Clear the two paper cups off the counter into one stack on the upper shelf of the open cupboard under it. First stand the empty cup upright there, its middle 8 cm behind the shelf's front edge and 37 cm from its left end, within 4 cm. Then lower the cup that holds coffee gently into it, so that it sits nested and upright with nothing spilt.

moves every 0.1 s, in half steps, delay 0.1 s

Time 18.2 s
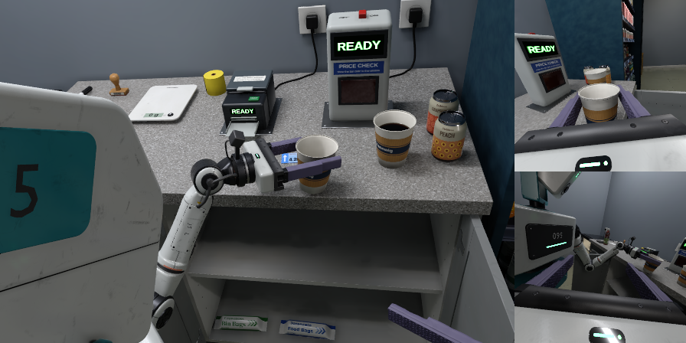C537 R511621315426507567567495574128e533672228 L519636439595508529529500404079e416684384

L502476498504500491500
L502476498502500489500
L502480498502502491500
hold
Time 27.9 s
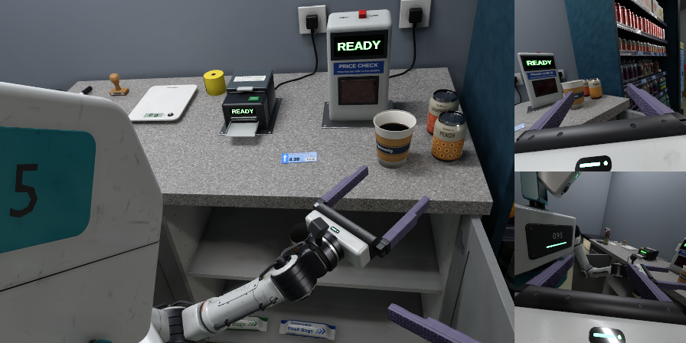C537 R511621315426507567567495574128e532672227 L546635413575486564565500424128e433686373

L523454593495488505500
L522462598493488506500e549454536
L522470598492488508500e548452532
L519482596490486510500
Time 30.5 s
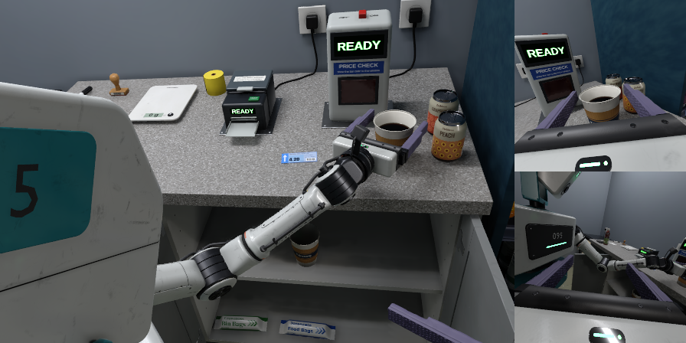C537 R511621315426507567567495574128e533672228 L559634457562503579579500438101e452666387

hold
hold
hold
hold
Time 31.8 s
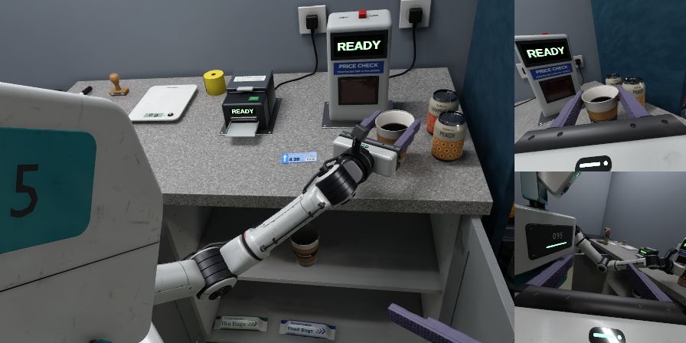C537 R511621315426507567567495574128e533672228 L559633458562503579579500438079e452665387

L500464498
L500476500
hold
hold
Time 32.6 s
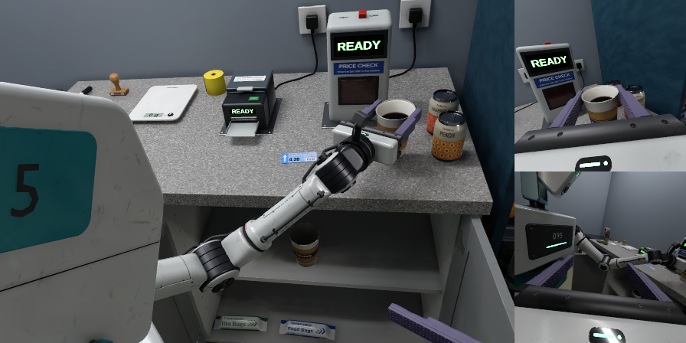C537 R511621315426507567567495574128e533672228 L559626457562503579579500438079e454662388

L481488451500496500500
L475492432500494500500
L468492419502492500500
L463496408502490500500
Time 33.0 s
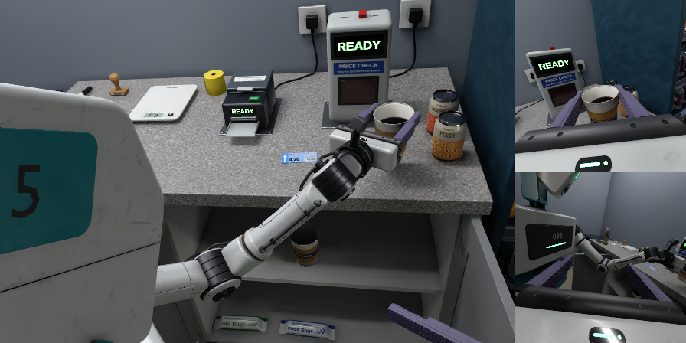C537 R511621315426507567567495574128e533672228 L554623445559503581581500441079e454668383

L461498406500490500500
L461504406500490498500e503532450
L457516409500490498500e498534447
L455536418500490500500
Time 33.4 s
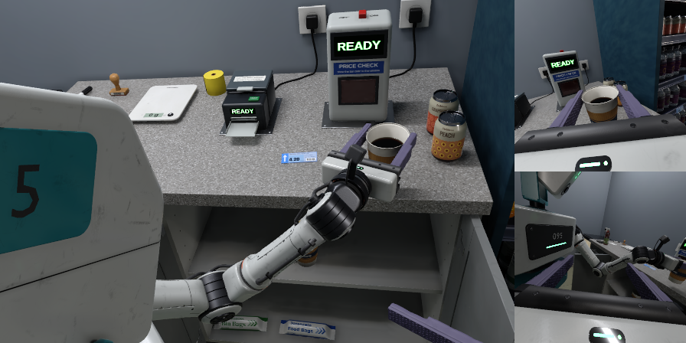C537 R511621315426507567567495574128e533672228 L546624427554503584584500446079e455673375

L454554430500490500500
L454572449500490500500
L458586466502490500500
L462594484502492500500
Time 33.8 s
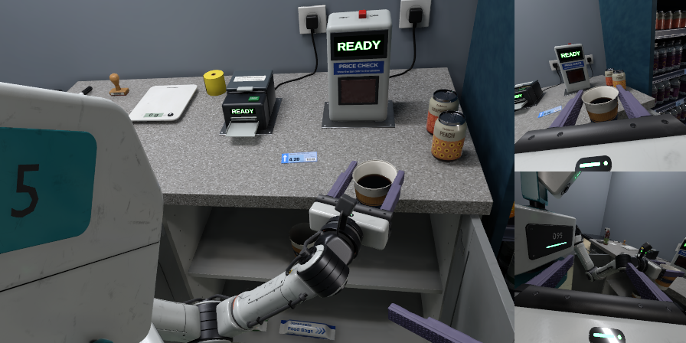C537 R511621315426507567567495574128e533672228 L535637411547503588588500453079e445684365

L464598496500492500500
L466598502500492500500
L467598507500494500500
L468594511500494500500
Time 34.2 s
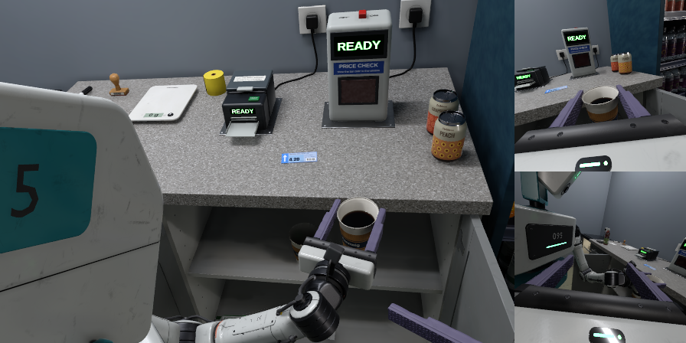C537 R511621315426507567567495574128e533672228 L527659410542502591591500458079e431691363

L470584515500494500500
L476564520500494500500
L480546529498494500500
L481536543498494500500
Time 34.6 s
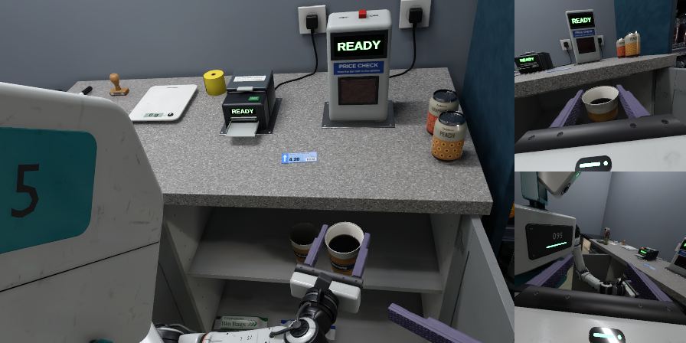C537 R511621315426507567567495574128e533672228 L522674413539502592592500461079e424693363

L480528556500494500500
L477530573500494500500
L474532586500492500500
L471534590500492500500
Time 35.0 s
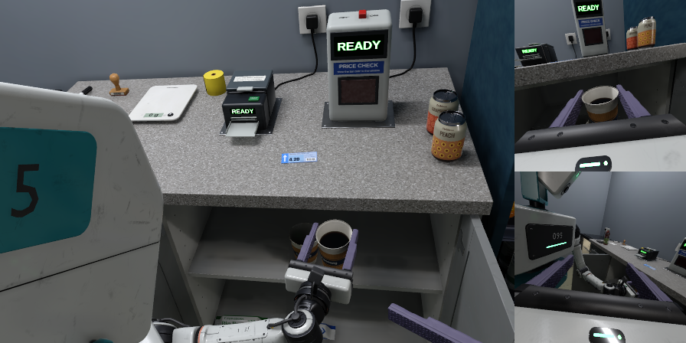C537 R511621315426507567567495574128e533672227 L517682428534502594594500466079e419692369

L469534593500492500500
L469532593500492502500
L469534593500492502500
L469534593500492500500
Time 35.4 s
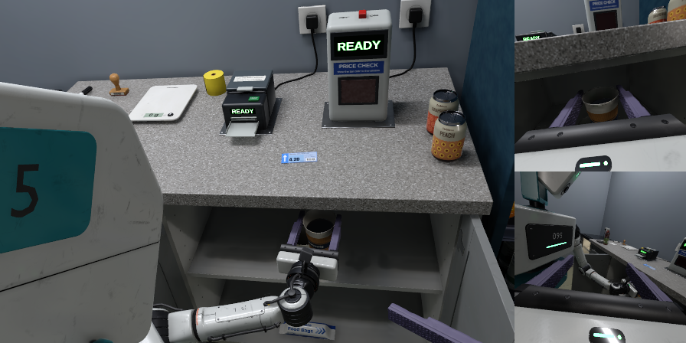C537 R511621315426507567567495574128e533672227 L511689446529502596596500471079e417690374

L471532590500494500500
L473528580500494500500
L476524567498494500500
L485518551
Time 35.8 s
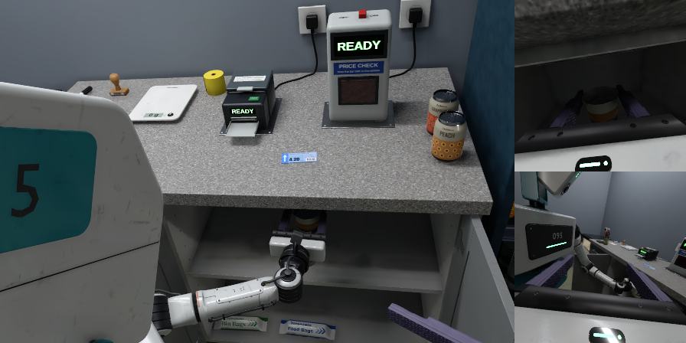C537 R511621315426507567567495574128e533672227 L505696465524502597597500476079e417687380

L489512535500498500500
L495506515
hold
L500498498
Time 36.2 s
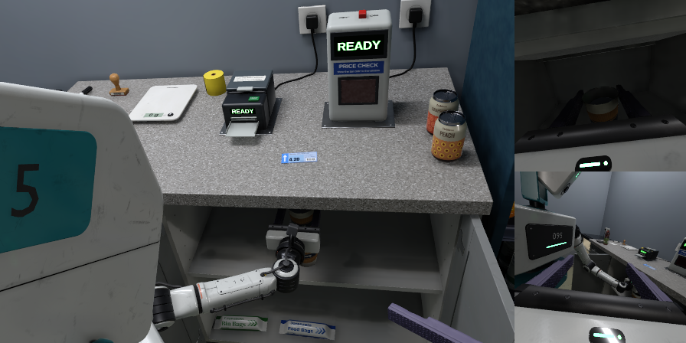C537 R511621315426507567567495574128e533672227 L502700474522502598598500478079e418685383

hold
L500502500
L502514500
L502530498
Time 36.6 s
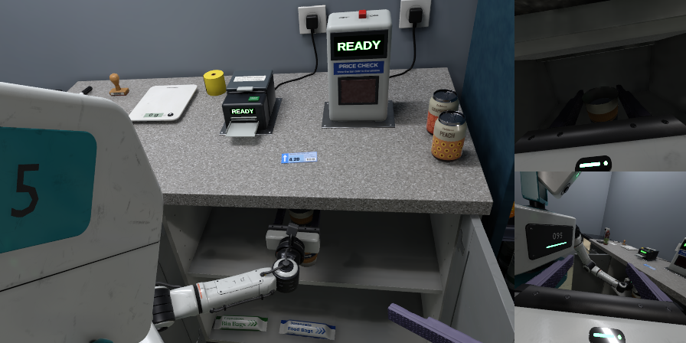C537 R511621315426507567567495574128e533672228 L502700474522502598598500478079e418685382

L500544498
L498550500
L498552500
L500552500
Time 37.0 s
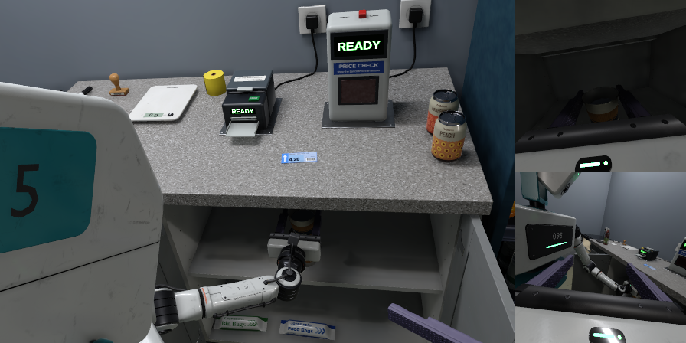C537 R511621315426507567567495574128e533672228 L502710474522502598598500478079e421686381

L500544500
L500536500
L500526500
L500520500
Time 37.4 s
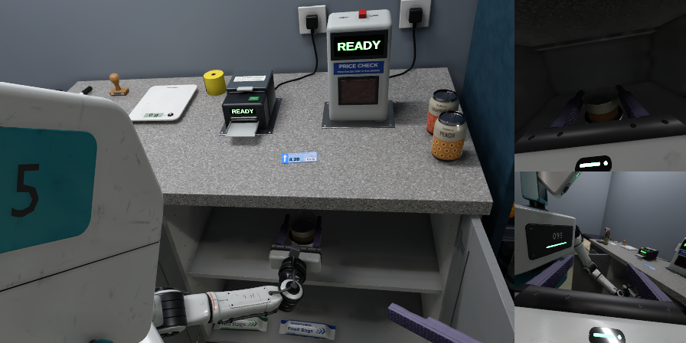C537 R511621315426507567567495574128e533672228 L502719474522502598598500478079e426685380

L500520498
L500518498
L500508500
hold
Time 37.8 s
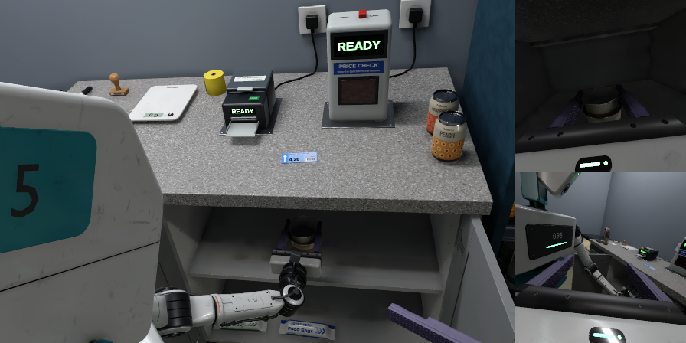C537 R511621315426507567567495574128e533672227 L502723474522502598598500478079e428685379

L500502500498500500497
hold
L500500500
hold
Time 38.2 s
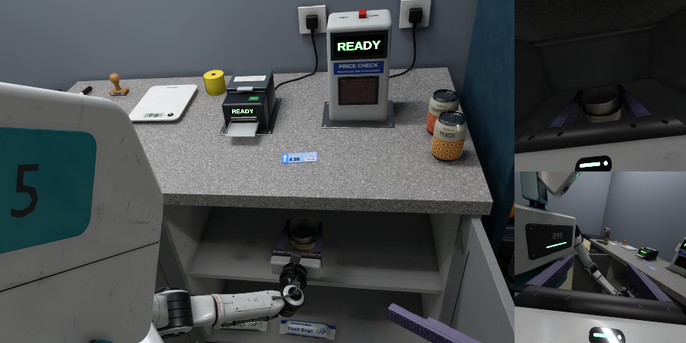C537 R511621315426507567567495574128e533672227 L502724474522503597598500478081e428685379

hold
hold
L500498500502500500540
hold
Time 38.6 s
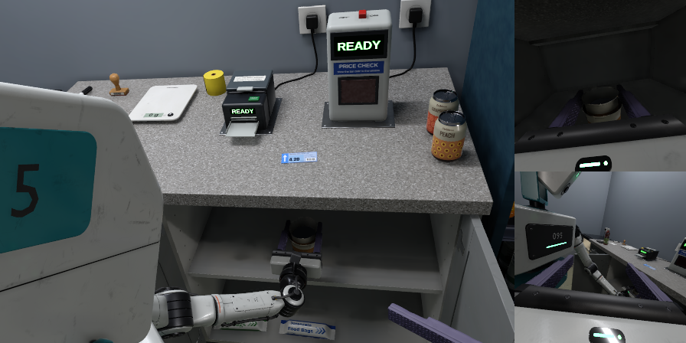C537 R511621315426507567567495574128e533672228 L502724474522503597598500478080e428685379

hold
hold
hold
hold
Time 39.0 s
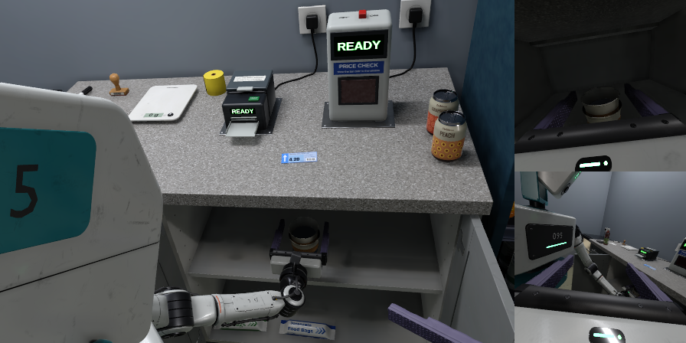C537 R511621315426507567567495574128e533672228 L502723474522502597598500478120e429685379

L499502496
L498498480
L495494458
L491492432
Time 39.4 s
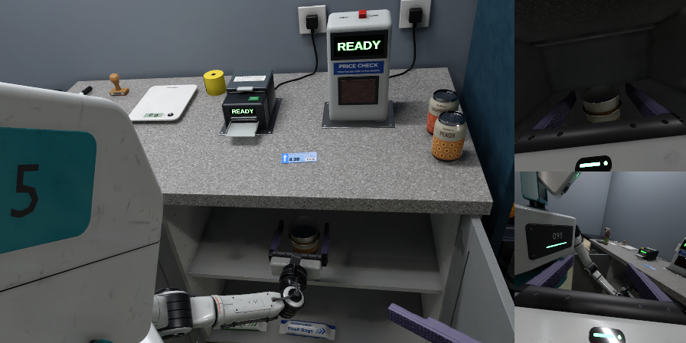C537 R511621315426507567567495574128e533672228 L502723472522502597598500478120e427686379

L489490414
L490488408
L489486414
L491490432
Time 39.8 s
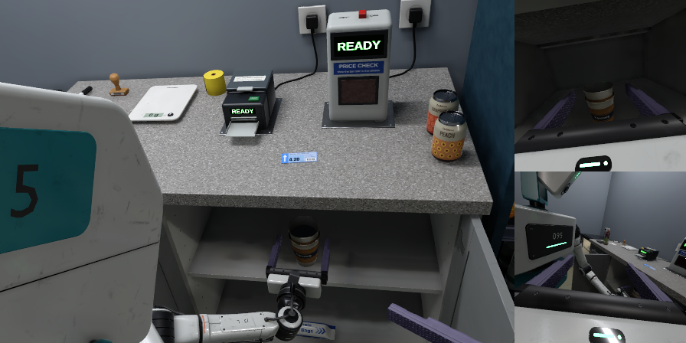C537 R511621315426507567567495574128e533672228 L500721455522503597597500478120e418691372

L496492454
L499496478
hold
L500500500
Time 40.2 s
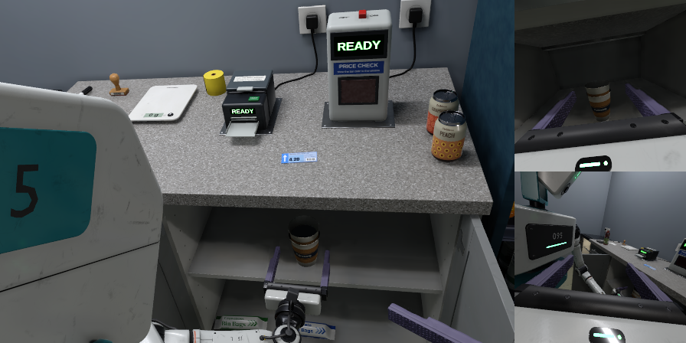C537 R511621315426507567567495574128e533672228 L499719444522502597598500478120e414693367

hold
hold
hold
hold
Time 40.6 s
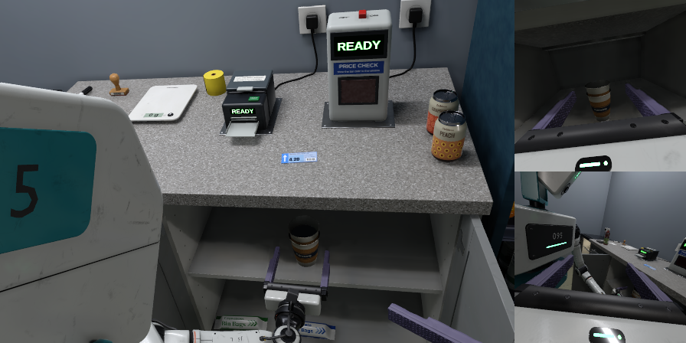C537 R511621315426507567567495574128e533672228 L499719444522502597598500478120e414693367

hold
hold
hold
hold
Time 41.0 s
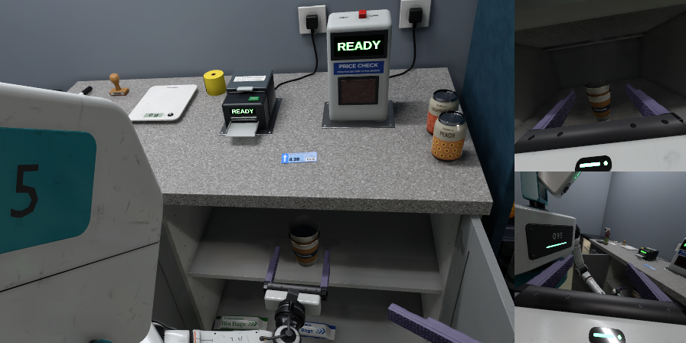C537 R511621315426507567567495574128e533672227 L499719444522502597598500478120e414693367

done
